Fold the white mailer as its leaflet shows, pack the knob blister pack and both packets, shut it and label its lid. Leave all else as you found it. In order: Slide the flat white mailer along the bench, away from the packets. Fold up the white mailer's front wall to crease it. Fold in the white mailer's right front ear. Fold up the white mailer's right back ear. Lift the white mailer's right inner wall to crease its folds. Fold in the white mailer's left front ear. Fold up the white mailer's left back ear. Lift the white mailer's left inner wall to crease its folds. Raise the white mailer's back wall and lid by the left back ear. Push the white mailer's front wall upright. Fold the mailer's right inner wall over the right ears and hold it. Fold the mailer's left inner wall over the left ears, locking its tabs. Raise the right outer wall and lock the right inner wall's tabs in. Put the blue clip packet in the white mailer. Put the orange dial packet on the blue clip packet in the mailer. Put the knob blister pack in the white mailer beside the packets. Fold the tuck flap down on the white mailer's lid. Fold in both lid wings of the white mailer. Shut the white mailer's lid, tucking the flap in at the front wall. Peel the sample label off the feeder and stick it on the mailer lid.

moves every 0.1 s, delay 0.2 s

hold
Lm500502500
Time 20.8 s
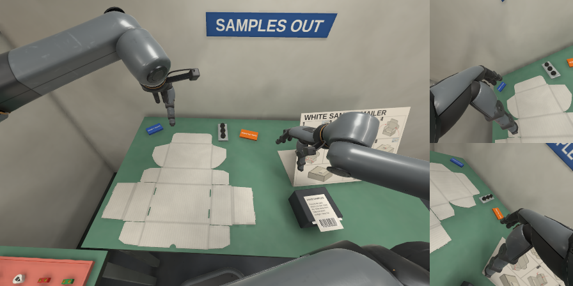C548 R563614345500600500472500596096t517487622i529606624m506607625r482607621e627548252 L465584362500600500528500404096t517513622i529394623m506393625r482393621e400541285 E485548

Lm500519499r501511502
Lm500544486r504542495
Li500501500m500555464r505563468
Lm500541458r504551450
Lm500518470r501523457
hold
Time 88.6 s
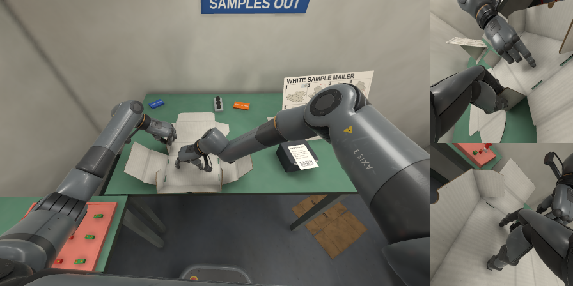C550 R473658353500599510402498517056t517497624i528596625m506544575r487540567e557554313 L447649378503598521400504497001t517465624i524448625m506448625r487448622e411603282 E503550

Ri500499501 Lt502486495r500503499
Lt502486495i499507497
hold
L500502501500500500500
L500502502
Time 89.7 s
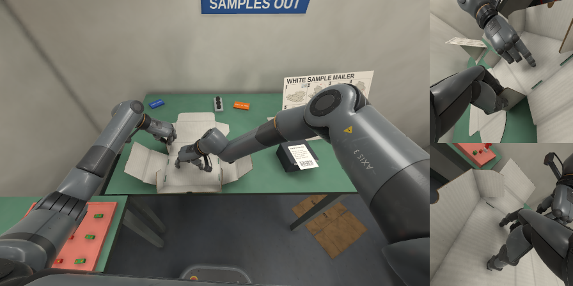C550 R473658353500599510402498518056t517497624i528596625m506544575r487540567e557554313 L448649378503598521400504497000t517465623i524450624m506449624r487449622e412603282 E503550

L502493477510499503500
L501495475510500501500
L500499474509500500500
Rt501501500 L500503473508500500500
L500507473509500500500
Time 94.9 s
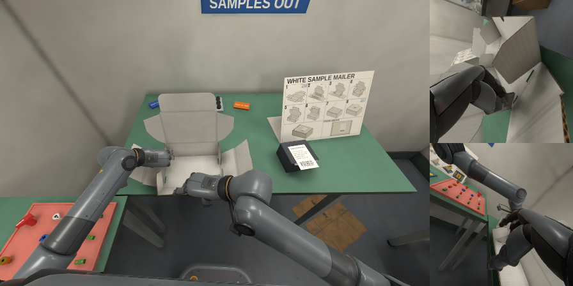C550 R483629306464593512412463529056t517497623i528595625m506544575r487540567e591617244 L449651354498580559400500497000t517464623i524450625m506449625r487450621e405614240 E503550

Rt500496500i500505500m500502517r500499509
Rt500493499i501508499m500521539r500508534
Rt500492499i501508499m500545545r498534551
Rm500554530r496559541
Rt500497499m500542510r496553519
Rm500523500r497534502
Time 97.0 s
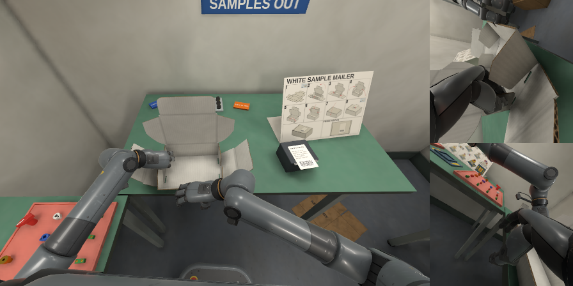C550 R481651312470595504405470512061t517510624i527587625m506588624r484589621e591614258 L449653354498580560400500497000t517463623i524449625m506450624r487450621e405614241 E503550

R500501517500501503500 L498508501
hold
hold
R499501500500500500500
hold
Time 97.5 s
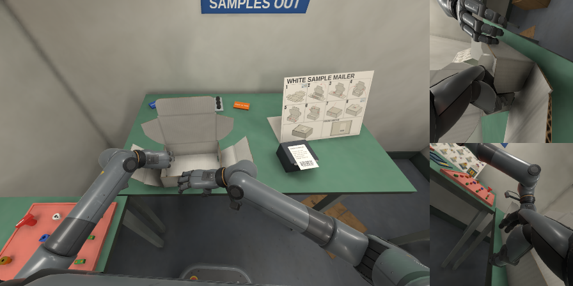C550 R480651321463593505408463512067t517505624i527589625m506589624r484588621e591612262 L449653354498580560400500497000t517463623i524449625m506450624r487451621e405614240 E503550

Rr500502500
hold
Rr500503500 L499507499506500500500
L499508498514500501500
R500501499 L499508497518499502500
L499507498519499502500
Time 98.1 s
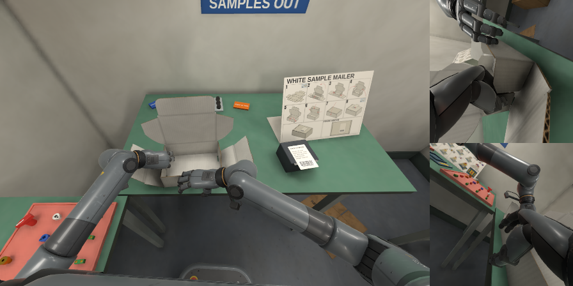C550 R480651321463593505408462512067t517505624i527589625m506589624r484588621e590612262 L449653354498576565400500497000t517463623i524449625m506450624r487450621e406614236 E503550

L499507498519500502500
R502501498 L499506498518500502500e505501488
R517497490 L499509497512500502500
R535493481500501501500 Lt502476490m500507496r500504498
R547492485500503502500r500499500 L499513497
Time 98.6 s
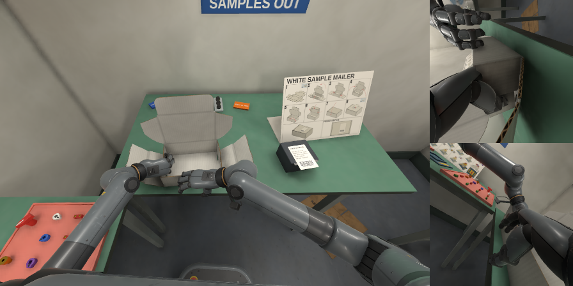C550 R481651320463593505408462512067t517505624i527589625m506589624r484590621e593612260 L449652355496552585400498496000t518463623i524449625m506449625r487450621e409615227 E503550

R552494495500505503500
R554495502501506504500e532476477
R554496504501506504500
R554496504500506504500
R553496504500507504500
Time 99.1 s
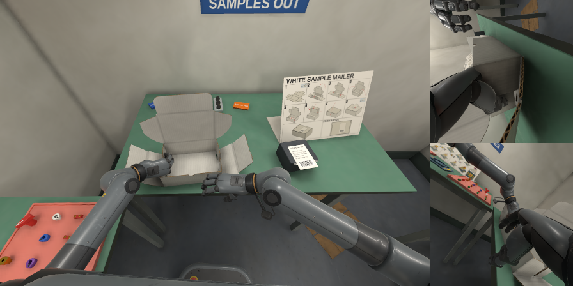C550 R508646316458590509411457518067t517505624i527589625m506589624r484589621e612599244 L448652355495553584400498495000t517463623i524449625m506450625r487451621e409615227 E503550

R553497506501507504500
R552498509501506505500
R547501516501505506500
R543504524502505508500
R537507532503505509500
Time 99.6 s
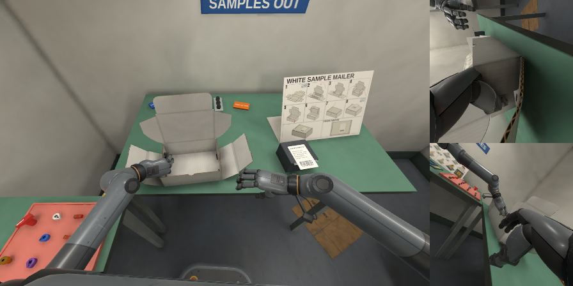C550 R536644321452586517418449527067t517505624i527589625m506589624r484589621e619591231 L448652355495553584400498495000t517463623i524449625m506450625r487451621e409615227 E503550

R532509538503505509500
R519508544503503507500
R506505546502501504500
R491499541501500502500
R480493531501498502500e488505538
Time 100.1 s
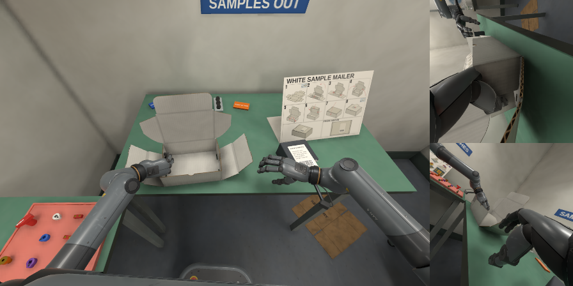C550 R552647341441577525429436530067t517505624i527589625m506589624r484589621e609603241 L448652355495553584400498495000t517463623i524449625m506450625r487451621e409615227 E503550

R470487517502496504500e489504529
R464483506502495506500e488506520
R460482502502493506500e486507520
R459483501502490505500e484506525
R458487502501488504500e481504530
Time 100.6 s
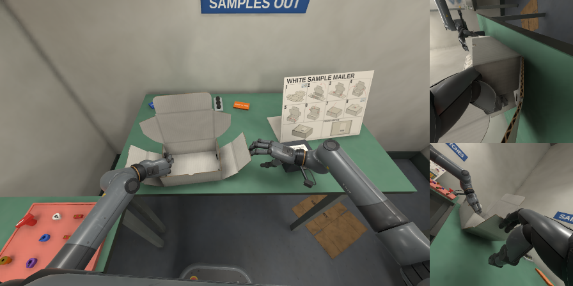C550 R538640352433571522433429523067t517505624i527589625m506589624r484589621e604606254 L448652355495553584400498495000t517463623i524449625m506450625r487451621e409615227 E503550

R456493503501487503500e478502535
R456497504500487501500
R457500504500486498500
R460506504500486494500
R465512505500488490500
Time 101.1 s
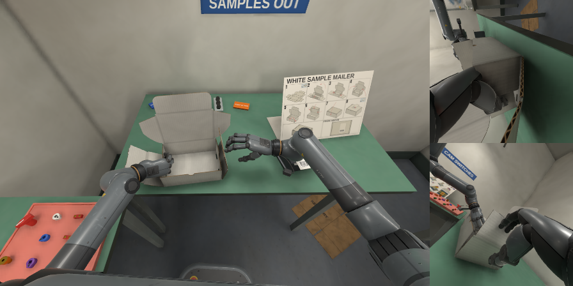C550 R515635353426567507433426507067t517505624i527588625m506589624r484589621e593607269 L448652355495553584400498495000t517463623i524449625m506450625r487451621e409615227 E503550

R474515505500492486500
R481515503501495482500
R487513502504498482500
R491511502508500483500 L500511496507502500500
R493509501510501484500e504489509
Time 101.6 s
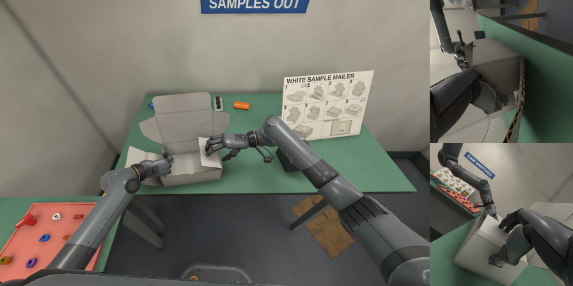C550 R502641354441580495420440494067t517505624i527589625m506589624r484589621e586603281 L448653355494554584400498495000t517463623i524449625m506450624r487451621e409615227 E503550

R493507501511501485500 L501512497
R496505501507501491500
R498503500503500497500
R499502500501500499500i500499500
hold
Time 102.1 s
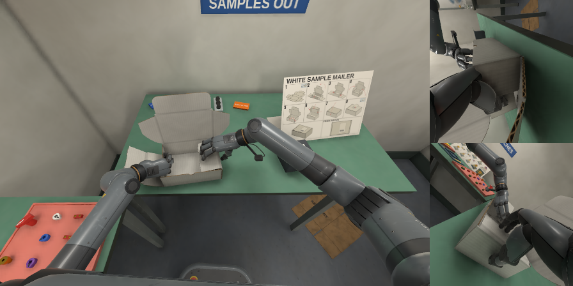C550 R499645356463593510407465487068t517505624i527589625m506589624r484589621e589598284 L448652355494553584400498495000t517463623i524449625m506450624r487451621e410615227 E503550

hold
R498505504502499494500m500498500r500498500
R497507508505498488500t500503500m500495500r500495500
R496507510506498485500m500495500
R496507509506499485500t500503500i500499500m500500501r500495500
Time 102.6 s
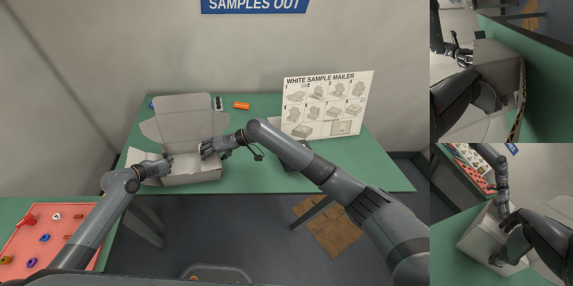C550 R499646357466594511406468486068t517505624i527590625m506589624r484589621e589598285 L448652355494553584400498495000t517463623i524449625m506450624r487451621e409615227 E503550

R497507507506500486500t500503500m500501500r500495500
R499507504506501487500t500503500r500495500
R500507501506502488500r500495500
R500508500506503488500t500503500r500495500
R500508501506503489500t500503500r500495500
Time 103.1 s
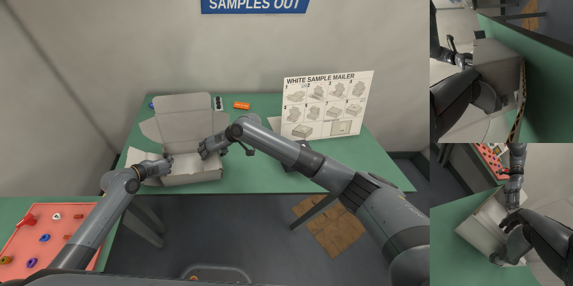C550 R499649361493597522402497483062t517510624i527590624m506587625r484580621e585593292 L448653355494554584400498494000t517463623i524449625m506450624r487451621e410615227 E503550

R500507501506503490500t500503500r500495500
R501506500506503491500t500503500r500495500
R501506500506503492500t500504500r500495500
R501506500505502494500r500500499
R502505500505501496500t500504500r500501500
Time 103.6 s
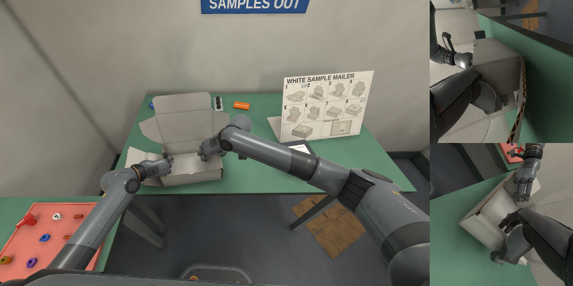C550 R500652362512594533402517489058t517514624i527589625m506587625r485574621e584593292 L448652355494553584400498494000t517463623i524449625m506450624r487451621e410615227 E503550

R502503501505501498500
R502502501504501499500t500504500
R502502500504500500500
R503502500504499501500t500504499
R503502500505499503500i500499500
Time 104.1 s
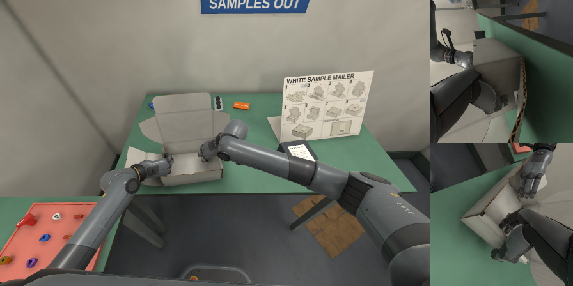C550 R501653362518590541403522493053t517519624i527590624m506587625r485575621e585594291 L448652355494553584400498495000t517463623i524449625m506450624r487451621e410615227 E503550

R504502501506499504500t500503500
R504502501506499505500
R503501501506498505500 L500512497
R503501500506497506500t500502500
R502502500507496507500t500503500
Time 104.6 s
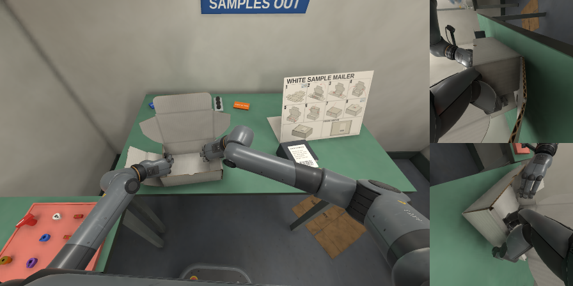C550 R502653363510586550402516493049t517523624i528591624m506587625r485575621e590596286 L448652355495553584400498495000t517463623i524449625m506450625r487451621e409615227 E503550

R501502500505497505500
Rt500502500
Rt500503500
hold
hold
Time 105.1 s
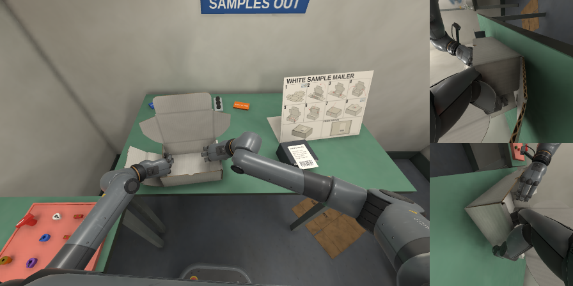C550 R503653363501582557401509489046t517526624i528591624m506587625r485575621e593597282 L448652355495553585400498495000t517463623i524449625m506450625r487451621e409615227 E503550

R500501500t499502500
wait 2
Rt500502500
Rt500502500
Rt500502500
Rt500502500
Rt500503500
hold
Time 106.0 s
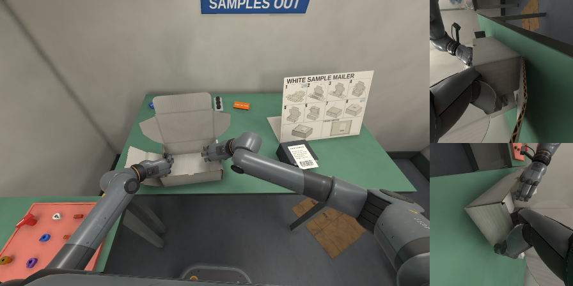C550 R503652363501582557401509489040t517532624i528591624m506587625r485575621e593597283 L448652355495553584400498495000t517463623i524449625m506450625r487451621e409615227 E503550

Rt500503500
Rt500501499i500496501m500499500r499507500
Rt502516493i499487500m500494499
Rt504530486i498478499m500489499
Rt506535481i498475497m500488498
Ri499482498r500499499
Rt507530484i499482496m500492498r500494499
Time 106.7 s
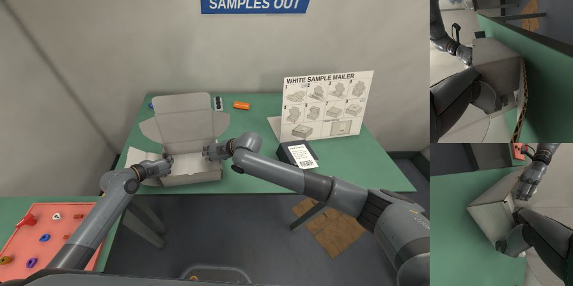C550 R504653364502582557401509490020t516542620i526579625m506579624r484581621e593597282 L448653354495553584400498495000t517463623i524449625m506450624r487452620e409615227 E503550

Rt507527486
Rt507528485i499483496m500493499r500494500
Rt508528485i499483496r500495500
Rr500495499
Rr500498500
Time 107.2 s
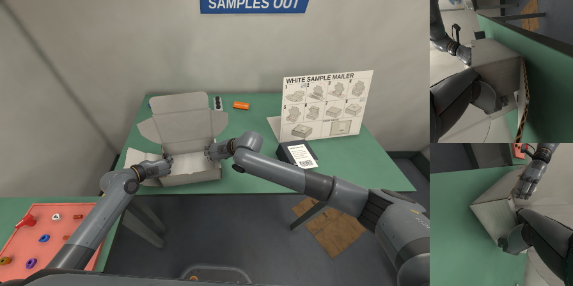C550 R504653364502582557401509490010t514547620i526574624m506574623r485575621e593597282 L448653354495553585400498495000t517463623i524449625m506450624r487452620e409615226 E503550

Rr500502501
Rm500494498
hold
hold
Rt509528484
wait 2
R492502495493501496500t504515493i500492498m500497499
R491503495487503492500t499500500i500501500m500500501
R490502496485503490500t500499500m500501500r500501500
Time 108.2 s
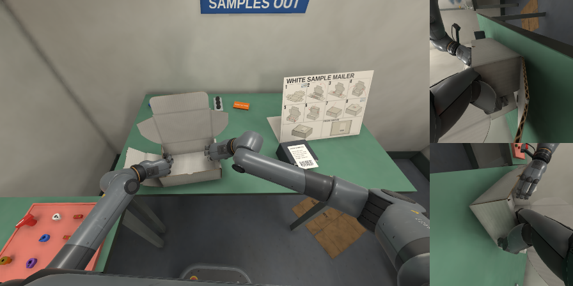C550 R504653364503583556401510490010t515547621i526574624m506573623r485574621e592596284 L448653354494553585400498495000t517463623i524449625m506450624r487452620e409615226 E503550

R492502496485503490500t500501499i500502500m500502500r500502500
R494502497490502493500t501503498i500502500m500503500r500503500
Rt501503498i500502500m500503500r500504500
Rt502503498i500503500m500504500
Rt502504498i500503500r500501500
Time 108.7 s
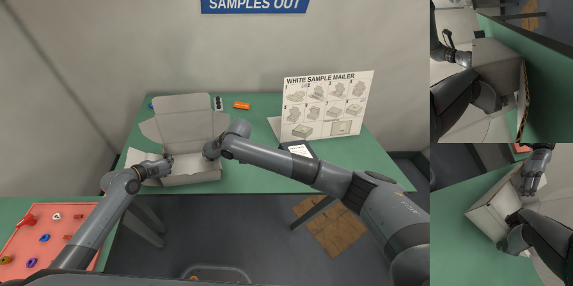C550 R503653362518591537403523492022t513538623i526577624m506576624r485577621e585592292 L448653354494553584400498494000t517463623i524449625m506450624r487452620e410616226 E503550

R498501498t503505498m500501500r500498500 L500511498
Rt504495501m500496501r500495500
Rt504494501m500496501r500495500
Rt502494502m500500501r500494500
Rt502509498i499493500m500499500r500500499
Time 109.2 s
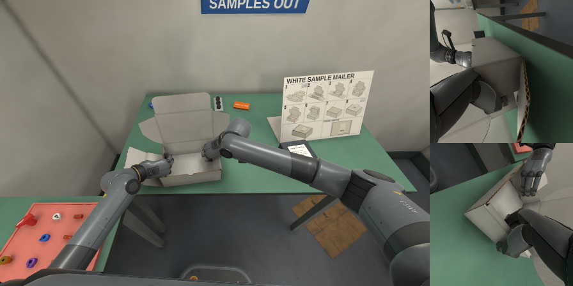C550 R503653362518591537403523492028t515535622i527581624m506577624r485575621e585592292 L448653355494553584400498495000t517463623i524449625m506450624r487452620e410615227 E503550

Rt501507498i500495500m500500499r500501500
Rt500505499i500497500m500499500
Rt500504499i500497500m500499500r500499500
Rr500499500
Rt501506499i500496500
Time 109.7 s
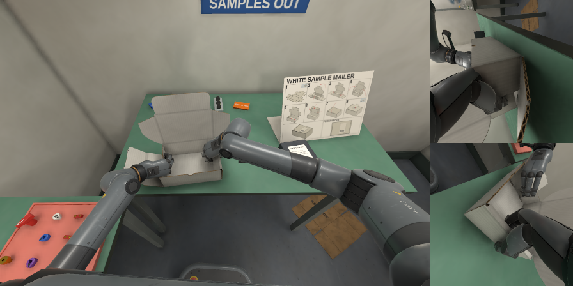C550 R503653362518591537403523492025t517536623i526578624m506576624r485574621e585592292 L448653354495553585400498495000t517463623i524449625m506450624r487452620e409615227 E503550

R498502500t501507498i500495500m500498500 L500511498
Rt501508497i500495499r500499500
Rt501509497i500494499m500497499
Rt502510497i500494499r500498500
Rt502511496r500499500
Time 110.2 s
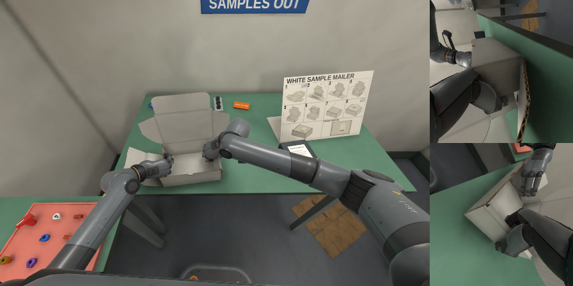C550 R503654362518591537403523492021t516537622i526575624m506574624r485573621e585592292 L448653354495553585400498495000t517463623i524449625m506450624r487452620e409615227 E503550

Rt502512496i500495499m500498500 L500511498
R498501499t502513496i500495499
Rt503513495i500494499m500498500
Rt503514495i500494499m500497499r500499500
Rt503515495i500493499
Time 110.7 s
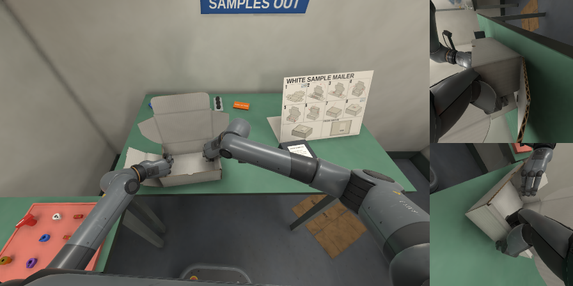C550 R503654362518591537403523492016t516539622i526572624m506572624r485572621e585592292 L448653354495553585400498495000t517463623i524449625m506450624r487452620e409615227 E503550

Rt503516494m500497499
Rt503517494i500493499m500497500r500499500
Rt504518493i499492499m500497500r500498500
Rt504518492i499492498m500496499
Rt504520492i499491498m500495499r500498500
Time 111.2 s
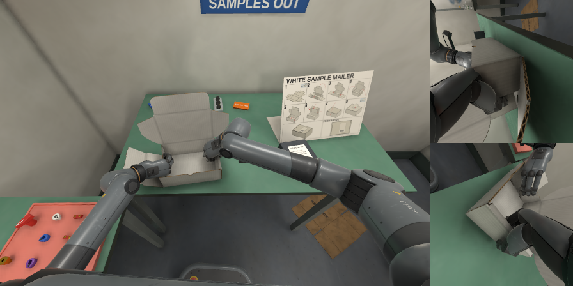C550 R503654363519591537403523492012t516541622i526570624m506570623r485570621e585592292 L448653354495553584400498495000t517463623i524449625m506450624r487452620e409615227 E503550

Rt504521491i499491498r500498500
Rt505521491i499491498
Rt505523489i499490497m500495498
Rt505523489i499491497m500495498r500498500
Rt506524489i499490497
